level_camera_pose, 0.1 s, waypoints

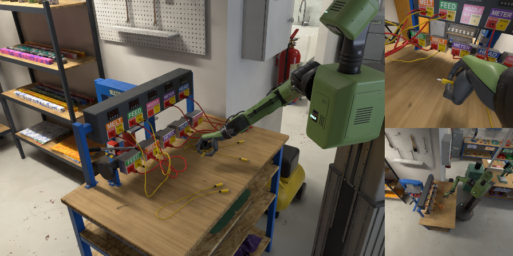R 23 791 1210, -35 89 -29, -83 -15 54, 1, tips 18 35 106, 20 56 108, 7 46 62, -10 43 55. Base. Camera 855, -2 47 88, 100 3 0
R506698552465589471417485554001t500500500i500500500m500500500r500500500 B500500500

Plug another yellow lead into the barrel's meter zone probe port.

R499694555457587476440492580000t502517490i501485491m500499501
